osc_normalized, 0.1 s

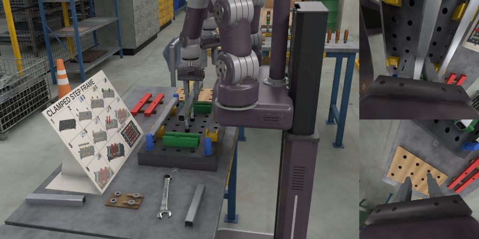R 231 -383 180, 0 0 -100, 75 67 0, 41. L 249 -54 136, -1 0 -100, 100 0 -1, 25. Base. Camera -20 1270 643, 22 -89 -40, -97 -22 -3

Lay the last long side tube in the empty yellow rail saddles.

[0.000, 0.000, 0.000, 0.000, 0.000, 0.000, 0.14, 0.000, 0.000, 0.000, 0.000, 0.000, 0.000, 0.69, -0.147, 0.043, 0.000]
